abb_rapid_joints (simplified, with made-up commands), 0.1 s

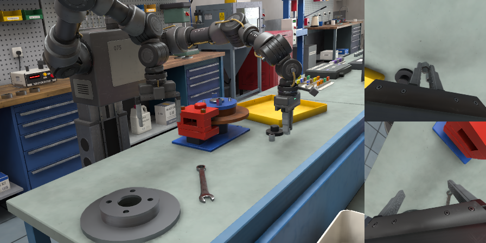R joints 128 19 -125 127 -53 17 -131, 420 -161 140, 0 -1 -100, 59 80 -1, 110. L joints 101 5 -131 48 -65 34 -42, 682 205 49, 0 0 -100, 4 -100 0, 18. Torso joints 710. Base. Camera 1211 -940 459, -64 71 -29, 76 65 -7
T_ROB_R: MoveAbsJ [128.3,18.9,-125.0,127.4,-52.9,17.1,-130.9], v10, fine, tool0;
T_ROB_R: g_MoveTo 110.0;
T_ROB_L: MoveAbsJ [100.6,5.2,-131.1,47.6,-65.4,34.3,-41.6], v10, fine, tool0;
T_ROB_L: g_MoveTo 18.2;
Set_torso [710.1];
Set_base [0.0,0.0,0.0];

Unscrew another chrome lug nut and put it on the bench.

T_ROB_R: MoveAbsJ [128.1,18.9,-125.0,127.4,-52.8,16.9,-130.8], v20, fine, tool0;
T_ROB_L: MoveAbsJ [97.2,4.7,-128.9,43.7,-66.5,32.0,-46.3], v200, fine, tool0;
T_ROB_L: g_MoveTo 10.2;
Set_torso [712.1];
Set_base [-0.1,0.0,0.0];
